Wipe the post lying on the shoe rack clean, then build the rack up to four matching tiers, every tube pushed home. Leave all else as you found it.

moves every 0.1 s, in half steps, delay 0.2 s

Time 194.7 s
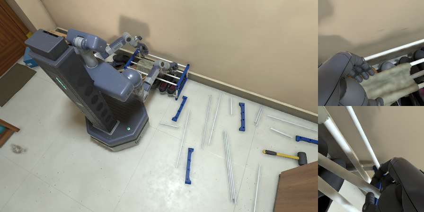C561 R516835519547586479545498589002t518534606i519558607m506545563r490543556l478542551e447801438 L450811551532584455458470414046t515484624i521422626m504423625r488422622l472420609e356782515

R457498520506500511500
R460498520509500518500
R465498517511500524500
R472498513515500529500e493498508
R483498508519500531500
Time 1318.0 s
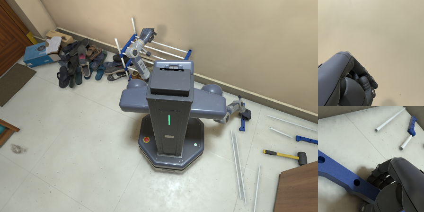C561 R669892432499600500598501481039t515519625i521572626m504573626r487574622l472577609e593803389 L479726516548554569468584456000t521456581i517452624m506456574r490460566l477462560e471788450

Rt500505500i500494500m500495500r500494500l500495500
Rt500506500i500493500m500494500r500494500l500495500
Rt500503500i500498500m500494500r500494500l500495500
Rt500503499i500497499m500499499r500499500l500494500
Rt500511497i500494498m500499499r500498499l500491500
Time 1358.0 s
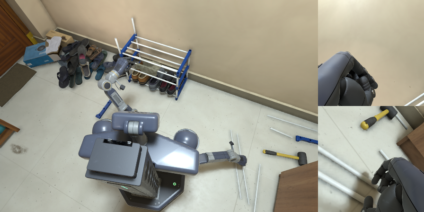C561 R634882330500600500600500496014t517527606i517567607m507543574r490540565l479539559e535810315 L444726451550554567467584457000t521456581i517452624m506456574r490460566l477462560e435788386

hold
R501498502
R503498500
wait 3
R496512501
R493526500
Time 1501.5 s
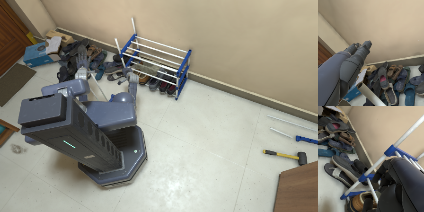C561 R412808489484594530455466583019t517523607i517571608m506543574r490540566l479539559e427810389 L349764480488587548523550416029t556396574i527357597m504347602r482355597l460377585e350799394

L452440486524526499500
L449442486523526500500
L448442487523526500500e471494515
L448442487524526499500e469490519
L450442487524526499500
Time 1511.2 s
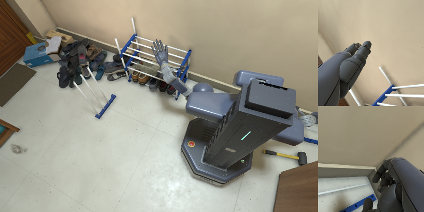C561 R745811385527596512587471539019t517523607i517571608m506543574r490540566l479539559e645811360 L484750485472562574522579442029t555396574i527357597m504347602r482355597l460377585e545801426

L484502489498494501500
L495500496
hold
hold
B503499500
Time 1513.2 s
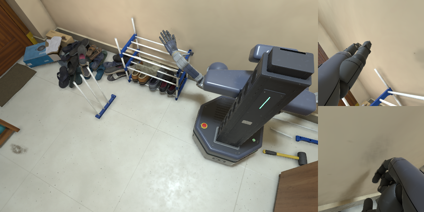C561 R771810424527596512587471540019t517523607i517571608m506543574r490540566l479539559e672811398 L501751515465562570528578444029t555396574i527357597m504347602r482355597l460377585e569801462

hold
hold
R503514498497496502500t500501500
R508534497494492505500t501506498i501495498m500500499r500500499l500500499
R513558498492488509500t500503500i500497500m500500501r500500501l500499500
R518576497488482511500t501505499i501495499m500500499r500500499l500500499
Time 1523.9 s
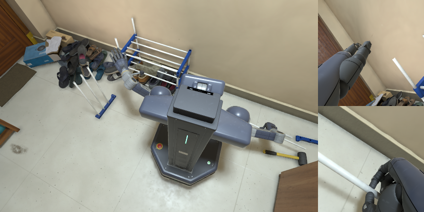C561 R685853385489599511545495589000t518534606i519555608m507545562r490543556l478541551e608806369 L417751476465562570527578444029t555396574i527357597m504347602r482355597l460377585e484801423

R471434575519510518500
R471434575519510518500
R471434575520508517500
R470436576520508517500
R470436576519510518500e484494525
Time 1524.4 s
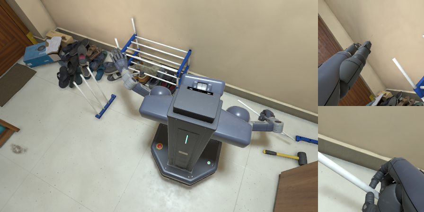C561 R676835407475592529554488583000t518534606i519555608m507545562r490543556l478541551e603806373 L417751476465562570527578444029t555396574i527357597m504347602r482355597l460377585e484801423

R471436575519510518500
R471434575518508517500
R470436573518508517500t501515491i505480483
R467438573520510517500
R463440573520510517500
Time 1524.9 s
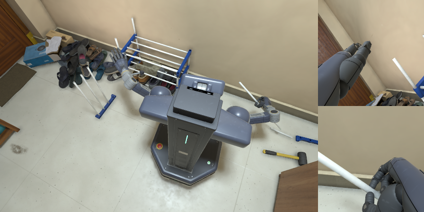C561 R667816429464581547563484576000t518534606i519555608m507545562r490543556l478541551e599804380 L417751476465562570527578444029t555396574i527357597m504347602r482355597l460377585e484801423

R452448569522512519500
R441456565524512522500e450508493
R430466560525512523500e442512476
R423470558525512523500
R421472558525514523500
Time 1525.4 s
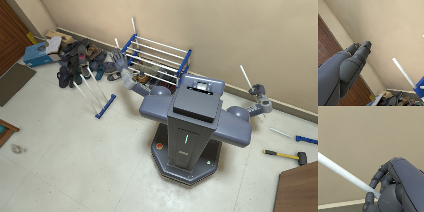C561 R655801449457562566574482565000t518534606i519555608m507545562r490543556l478541551e590804381 L417751476465562570527578444029t555396574i527357597m504347602r482355597l460377585e484801423

R421472558525514523500
R421472558525512523500
R419472559527512525500
R419472562527514525500e477504463
R420472560525514523500e470498483
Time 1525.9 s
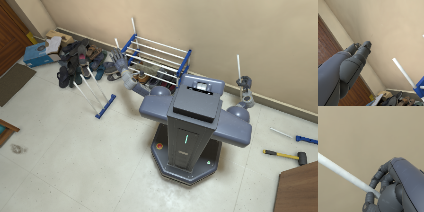C561 R633792466455535583585486552000t518534606i519555608m507545562r490543556l478541551e577809366 L417751476465562570527578444029t555396574i527357597m504347602r482355597l460377585e484801423

R422472556524512522500e460492500
R429474552523512520500
R445480539518510517500
R464488525511506512500
R484494512
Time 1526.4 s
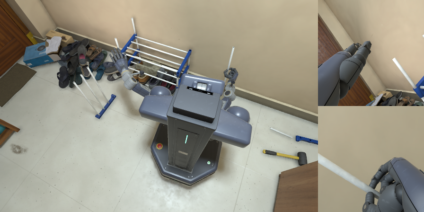C561 R612783483462505592592495539000t518534606i519555608m507545562r490543556l478541551e568808363 L417751476465562570527578444029t555396574i527357597m504347602r482355597l460377585e484801423

hold
hold
hold
hold
hold
hold
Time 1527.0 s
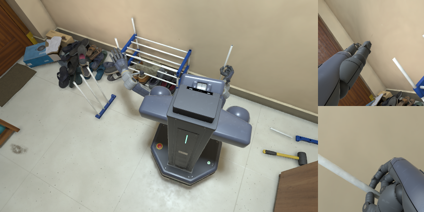C561 R607782486464498593593498536000t518534606i519555608m507545562r490543556l478541551e563806365 L417751476465562570527578444029t555396574i527357597m504347602r482355597l460377585e484801423

hold
B497500502
B490502506
R500496497t501515492 B478503513
B466505520
B457506526
Ri505479482 B449507531
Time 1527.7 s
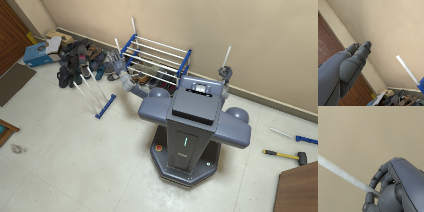C561 R602782484462498593593498538000t518534606i519555608m507545562r490543556l478541551e561806361 L412751470464562569528578444029t555396574i527357597m504347602r482355597l460377585e481801418

B443507535
B438508537
B436508538
B437508538
B440507537
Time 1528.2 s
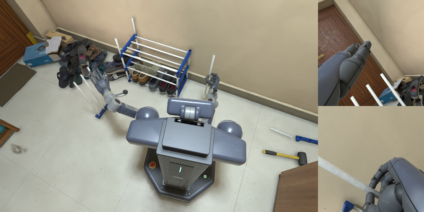C561 R573781465451498587587497549000t517534606i519554608m507545562r490543556l478541551e546806338 L386751428455562564535578448029t555396574i527357597m504347602r482355597l460377585e460801385

B444507534
B451506530
B459505525
B469504519
B480503512
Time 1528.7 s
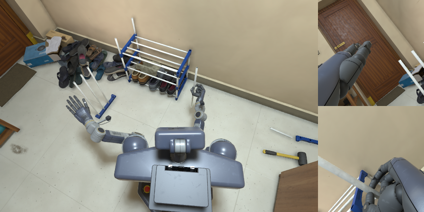C561 R543781440440498580580497560000t517534606i519554608m507545562r490543556l478541551e534806311 L363751379447562558541578454029t555396574i527357597m504347602r482355597l460377585e443801345

B492502506
B505504505
B519509512
B531516521
B541522529
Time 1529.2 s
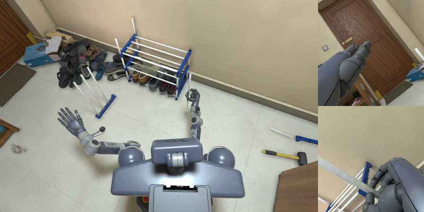C561 R534781433436498577577498563000t517534606i519554608m507545562r490543556l478541551e531806304 L357751363445562556543579456029t555396574i527357597m504347602r482355597l460377585e438801334

B547526533
B549528535
B547527533
B542523530
B533517523
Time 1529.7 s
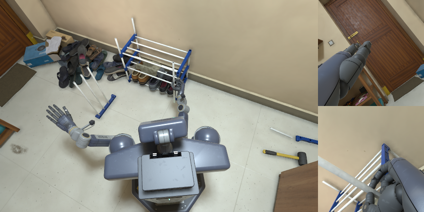C561 R505782458428498570570498572000t517534606i519554608m507545562r490543556l478541551e516806329 L336751369439562549548578460029t555396574i527357597m504347602r482355597l460377585e420801348

R503496498501500502500 B520511515
B509505507
B509503506
R502500499 B521506513
B536511522
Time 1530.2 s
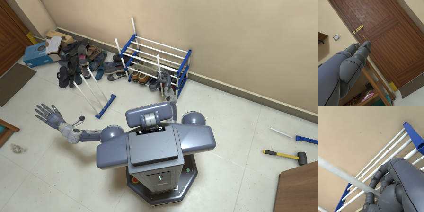C561 R483781472423498564564498577000t517534606i519554608m507545562r490543556l478541551e504806345 L321751371436562544551578464029t555396574i527357597m504347602r482355597l460377585e406801357

B547516529
B552518533
B553518535
Rt502515493 B550517533
B543515528
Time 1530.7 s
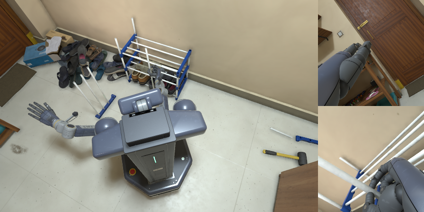C561 R459782490418498557557498582000t517534606i519554608m507545562r490543556l478541551e491806365 L307751375432562538554578469029t555396574i527357597m504347602r482355597l460377585e393801369

B532511520
B518506512
hold
hold
hold
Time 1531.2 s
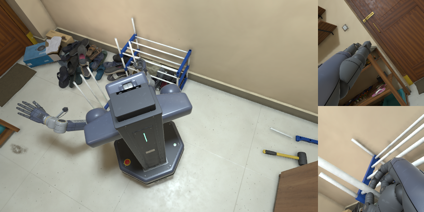C561 R432782506413498549549498587001t517534607i519554608m507545562r490543556l478541551e476806384 L291751378429562532557578474029t555396574i527357597m504347602r482355597l460377585e378801379

hold
hold
hold
hold
B502508492
B505523479
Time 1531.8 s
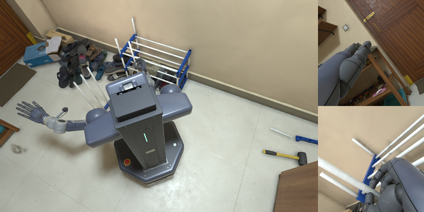C561 R432781506413498549549498587001t517534607i519554608m507545562r490543556l478541551e476806384 L291751377429562532557578474029t555396574i527357597m504347602r482355597l460377585e378801379

B508537466
B510545459
B510545458
B508538465
B505523478
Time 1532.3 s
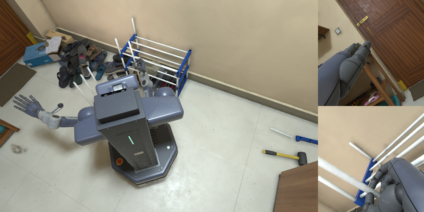C561 R432781506418498557557498582001t517534607i519554608m507545562r490543556l478541551e464806381 L280751391432562538554578469029t555396574i527357597m504347602r482355597l460377585e366801384

hold
hold
hold
hold
hold
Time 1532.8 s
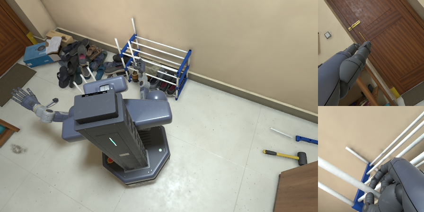C561 R433781506422498563563498578001t517534607i519554608m507545562r490543556l478541551e456806379 L273751402435562543551578465029t555396574i527357597m504347602r482355597l460377585e358801390

hold
hold
R487492500501498504500 L500508513497504500500
R471486502503494510500 L499518528493510498500
R448478504503488518500 L496534548486518495500
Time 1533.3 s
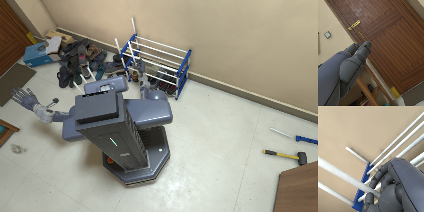C561 R432781506422497563563498578001t517534607i519554608m507545562r490543556l478541551e456806379 L273751402435562543552578465029t555396574i527357597m504347602r482355597l460377585e358801390

R431472505505484524500 L494544565481524494500
R416470506503482528500 L494552575480528493500
R411476505501480527500 L495554576480530493500
R407488503498480527500 L500556576480530493500
R408504502491480524500 L506556574479530496500
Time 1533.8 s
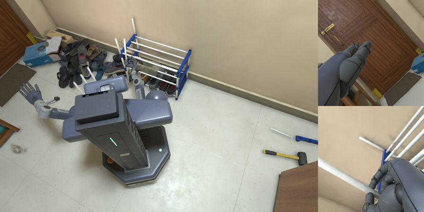C561 R413774507416479551551507586001t517533607i519554608m507545562r490543556l478541551e455806384 L271764419448573545546568443029t555396574i527357597m504347602r482355597l460377585e358801390

R416528501484482519500 L513554573480530497500
R427548503482486513500 L518556570480530497500
R445568504479490506500 L521556567480532497500
R462574503481492502500 L521554564482530496500
R476560501487494500500 L521544551485526496500
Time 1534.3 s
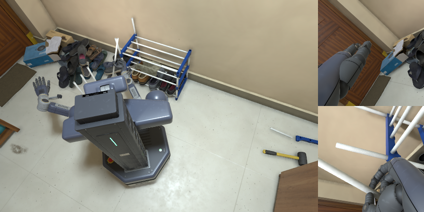C561 R390781508414469541534525591001t517533607i519554608m507545562r490543556l478541551e457805394 L274781439464583542528552420029t555396574i527357597m504347602r482355597l460377585e356800391

R495550504 L522536539489522498500
R496540501497498500500 L521530531490518500500
R499538498496500498500 L525538536487522500500
R498526497 L531548544484528499500e498492514
R498516497 L538556547483532498500
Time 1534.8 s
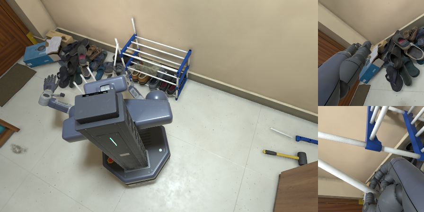C561 R386796508413473541531534589001t517533607i519554608m507545562r490543556l478541551e466806401 L281793452475590536509540409029t555396574i527357597m504347602r482355597l460377585e354798392

L542556546483534498500
L543556540484532499500
L545556533484532499500
L549556528485534496500
L549554525485534496500
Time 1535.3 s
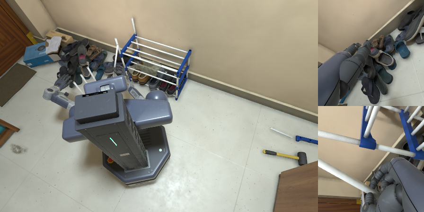C561 R386799508413474541531534589001t517533607i519554608m507545562r490543556l478541551e468806402 L292809464486595527481525405029t555396574i527357597m504347602r482355597l460377585e353796395

L550554523486534498500
L550556517486534498500
L551554511485532496500
L551554504485532496500
L551552501488534497500
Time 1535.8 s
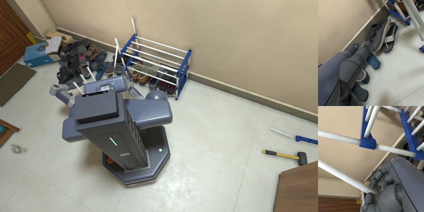C561 R386799508413474541531534589001t517533607i519554608m507545562r490543556l478541551e468806402 L306825469496599516451512414029t555396574i527357597m504347602r482355597l460377585e352794397

L549550498488532497500
L540540497489526496500
Rt503516492 L529528498492518496500
L517514500496510498500
hold
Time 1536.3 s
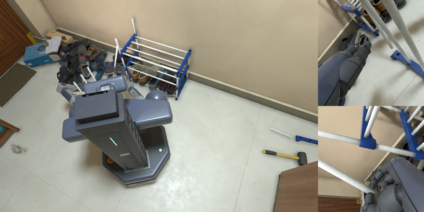C561 R386799508413474541531534589001t517533607i519554608m507545562r490543556l478541551e468806402 L319839469502600504429504430029t555396574i527357597m504347602r482355597l460377585e351792399

hold
hold
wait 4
R501508502 L503498500
R501520504
R500530507
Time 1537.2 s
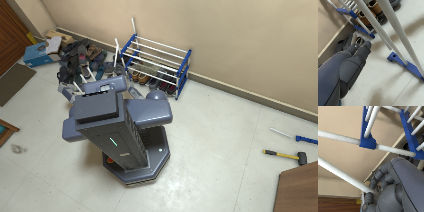C561 R386799508413474541531534589001t518533607i519554608m507545562r490543556l478541551e468806402 L320840469503600503427504432029t555396574i527357597m504347602r482355597l460377585e351792400

R499536506
R502538506
R502536506
R499532506
R500524503
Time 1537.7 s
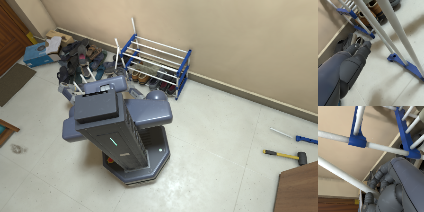C561 R385808510413474541531534589001t518533607i519554608m507545562r490543556l478541551e471804408 L320840469503600503427504432029t555396574i527357597m504347602r482355597l460377585e351792400

R501510502
hold
R500498500
hold
hold
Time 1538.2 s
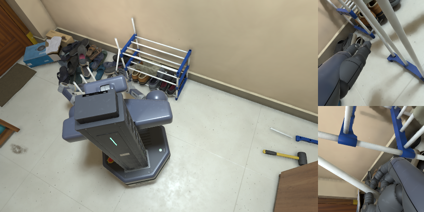C561 R385813511413474541531534589001t518533607i519554608m507545562r490543556l478541551e471803411 L320840469503600503427504432029t555396574i527357597m504347602r482355597l460377585e351792400

R502502499
R504506499
R503506500
R500506500
hold
R502500499
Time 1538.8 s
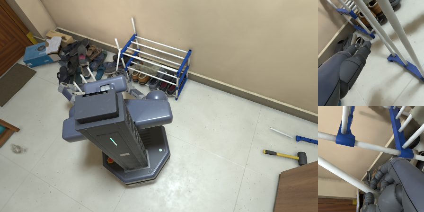C561 R386815511413474541531534589001t518533607i519554608m507545562r490543556l478541551e471803412 L320840469503600503427504432029t555396574i527357597m504347602r482355597l460377585e351792400

R503498500
R507498502
R507500502
R500498500502500499500
R471484479509500488500
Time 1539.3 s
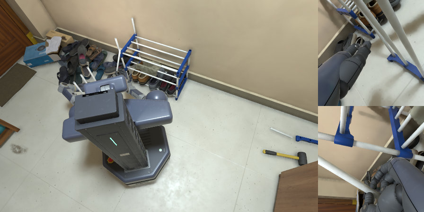C561 R386815511413474541531534589001t518533607i519554608m507545562r490543556l478541551e472802412 L320840469503600503427504432029t555396574i527357597m504347602r482355597l460377585e351792400

R441470455517500480500
R425468441521500474500
R423474438521500471500
R420480438523500470500
R423486441521500474500 L500498500
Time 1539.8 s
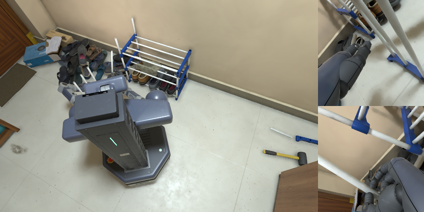C561 R375811503409482538535520592001t518533607i519554608m507545562r490543556l478541551e466803407 L320840469503600503427504432029t555396574i527357597m504347602r482355597l460377585e351792400

R450494460512500483500
R481498484507500492500
R496498495
hold
R502502499
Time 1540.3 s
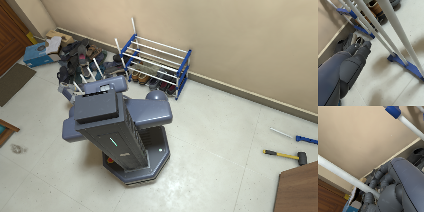C561 R360808491407494537537499593001t518533607i519554608m507545562r490543556l478541551e458802403 L320840469503600503427504432029t555396574i527357597m504347602r482355597l460377585e351792400

hold
Rt501516491
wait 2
R502498499
R503494500
R511490504497500502500
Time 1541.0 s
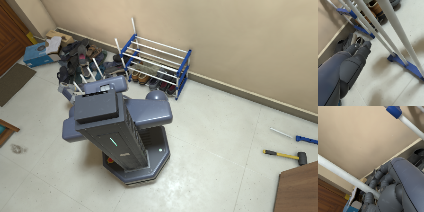C561 R359808491407494537537499593001t518533607i519554608m507545562r490543556l478541551e458802403 L320840469503600503427504432029t555396574i527357597m504347602r482355597l460377585e351792400

R521488511494500509500
R533496520492500513500
R543504527489500516500
R551510531487500520500
R554512532487500520500
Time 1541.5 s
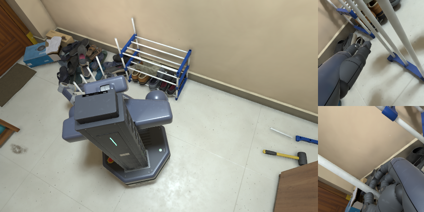C561 R364807494408490537537504593001t518533607i519554608m507545562r490543556l478541551e460803403 L320840469503600503427504432029t555396574i527357597m504347602r482355597l460377585e351792400

R553512533487500520500
R553512533487500520500
R551512531489502518500
R546512528490502517500
R536508521491500514500
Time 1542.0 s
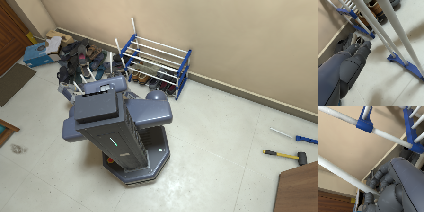C561 R378810503410478539534522591001t518533607i519554608m507545562r490543556l478541551e468804406 L320840469503600503427504432029t555396574i527357597m504347602r482355597l460377585e351792400

R524502515494500509500
R512500506
R504498502498500501500
R502498499
hold
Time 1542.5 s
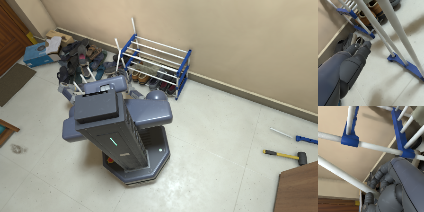C561 R386812508413472541532532589001t518533607i519554608m507545562r490543556l478541551e472804408 L320840469503600503427504432029t555396574i527357597m504347602r482355597l460377585e351792400

R500500500
R501504504
R503510508
R504510505
R503506500
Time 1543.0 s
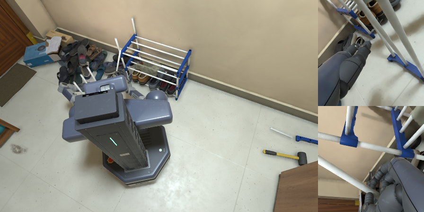C561 R386813508413472541532533589001t518533607i519554608m507545562r490543556l478541551e472804409 L320840469503600503427504432029t555396574i527357597m504347602r482355597l460377585e351792400

R500502500
R500502500
R503500500
R506498501
R507498502
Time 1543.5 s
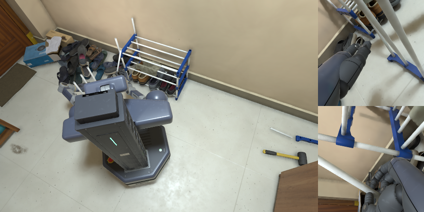C561 R387815509413472541532533589001t518533607i519554608m507545562r490543556l478541551e472803410 L320840469503600503427504432029t555396574i527357597m504347602r482355597l460377585e351792400

R500498500502500499500
R470486480509500488500
R439470459516500475500e472502483
R422468446520500470500
R418472444520500470500
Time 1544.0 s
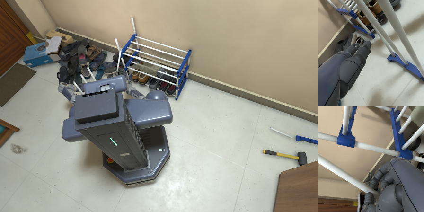C561 R385814508412474540533529590001t518533607i519554608m507545562r490543556l478541551e471804409 L320840469503600503427504432029t555396574i527357597m504347602r482355597l460377585e351792400

R417478443521500471500
R422484446519500473500
R448492464511500482500
R478496484
R495498496502500499500
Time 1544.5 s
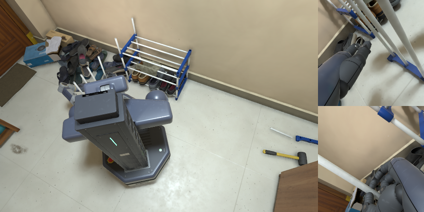C561 R363808493407492537537502593001t518533607i519554608m507545562r490543556l478541551e460803404 L320840469503600503427504432029t555396574i527357597m504347602r482355597l460377585e351792400

hold
R502500499
R502502499
hold
hold
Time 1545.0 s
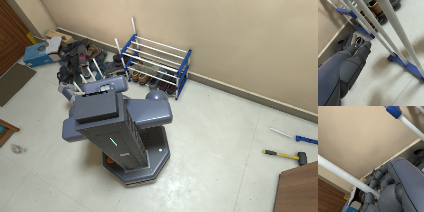C561 R359808491407494537537499593001t518533607i519554608m507545562r490543556l478541551e458802404 L320840469503600503427504432029t555396574i527357597m504347602r482355597l460377585e351792400

hold
R502500499
R502502499
hold
hold
Rt501513493i504484487 L498484494504498499500
